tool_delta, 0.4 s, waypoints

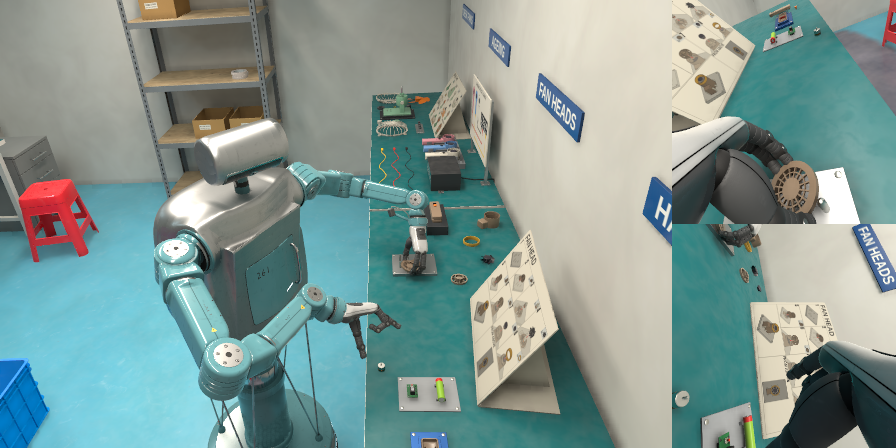R 51 906 981, 47 84 -27, 79 -26 56, 72, tips 15 -12 123, 16 106 124, 6 43 75. L 184 1012 1451, -29 96 4, -32 -14 94, 53, tips 15 -11 124, 24 -79 125, 6 -80 125. Base. Camera 1045, -3 50 87, 100 7 0

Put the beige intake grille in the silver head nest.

R514542490478551561499t500500500i500500500m500500500 L500500500500500500486t501484498i499509499m500508498 B500500500
